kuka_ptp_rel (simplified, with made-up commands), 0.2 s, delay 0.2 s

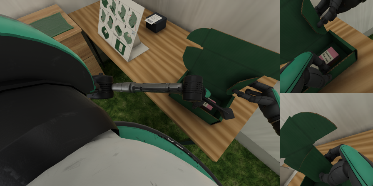R joints -64 127 19 109 92 43 75, 480 -148 927, 12 96 -27, 99 -12 1, 27, tips 14 24 125, 24 67 126, 6 67 126, -10 40 66, -21 39 60. L joints 31 22 -60 120 14 -86 55, 360 -52 843, -13 -11 -99, -96 28 9, 0, tips 16 -39 124, 24 -52 126, 8 -50 123, -10 -43 56, -22 -42 51. Torso joints 278. Base. Head 35 59. Camera 91 39 1312, 35 30 -89, 57 -82 -5

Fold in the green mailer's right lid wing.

R: PTP_REL {A1 -0.40, A2 0.46, A3 0.56, A4 -0.26, A5 0.55, A6 -0.11, A7 -0.20}
R: GRIP(6.6)
R: SET_thumb({thumb_x 0.0, thumb_y 7.2, thumb_z -0.1})
R: SET_index({index_x -0.9, index_y -7.4, index_z -0.7})
R: SET_middle({middle_x 0.0, middle_y -7.4, middle_z -0.4})
R: SET_ring({ring_x 0.0, ring_y 0.0, ring_z -1.0})
R: SET_little({little_x 0.9, little_y 0.0, little_z -1.4})
